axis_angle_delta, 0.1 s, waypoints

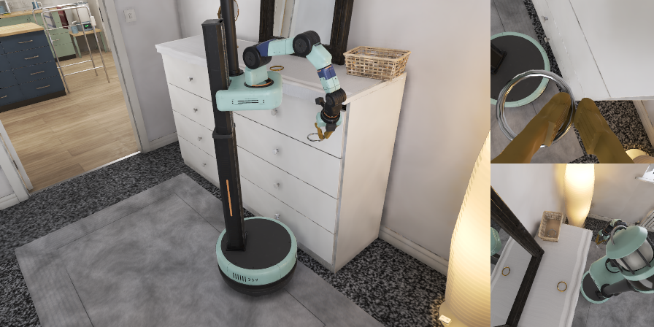R 312 -75 866, -9 49 -87, 99 17 -1, 6. Camera 175 -1303 1495, -13 84 -52, 99 10 -7

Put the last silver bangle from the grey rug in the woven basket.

position: 0.0 0.0 1.0; rotation: -0.11 -0.09 0.99 0.7; gripper: 0.0
